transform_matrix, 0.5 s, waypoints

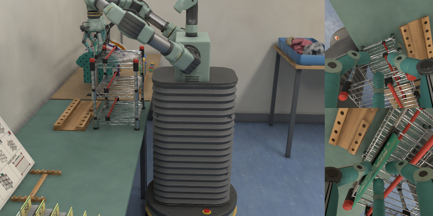R 520 -49 428, 0 0 -100, -100 0 0, 24, tips 0 -20 146, 17 10 146, -17 9 146. L 475 232 453, 0 0 -100, 99 12 0, 30, tips 0 23 147, 20 -11 147, -20 -12 147. Base. Camera 79 2044 850, 4 -94 -35, -100 -5 0
right matrix: 0.001 -1.000 -0.002 0.520 -1.000 -0.001 0.000 -0.049 0.000 0.002 -1.000 0.428; gripper: 0.024; thumb: 0.000 -0.020 0.146; index: 0.017 0.010 0.146; middle: -0.017 0.009 0.146
left matrix: -0.119 0.993 -0.001 0.475 0.993 0.119 -0.002 0.232 -0.002 -0.001 -1.000 0.453; gripper: 0.030; thumb: 0.000 0.023 0.147; index: 0.020 -0.011 0.147; middle: -0.020 -0.012 0.147
base: 0.000 0.000 0.000

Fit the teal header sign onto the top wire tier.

right matrix: 0.001 -1.000 -0.001 0.520 -1.000 -0.001 0.000 -0.049 0.000 0.002 -1.000 0.427; gripper: 0.009; thumb: 0.000 -0.012 0.146; index: 0.012 0.007 0.146; middle: -0.009 0.006 0.147
left matrix: -0.118 0.993 -0.007 0.475 0.993 0.118 0.005 0.233 0.006 -0.006 -1.000 0.453; thumb: 0.000 0.023 0.146; index: 0.019 -0.011 0.146; middle: -0.020 -0.011 0.146
base: 0.000 0.001 0.000
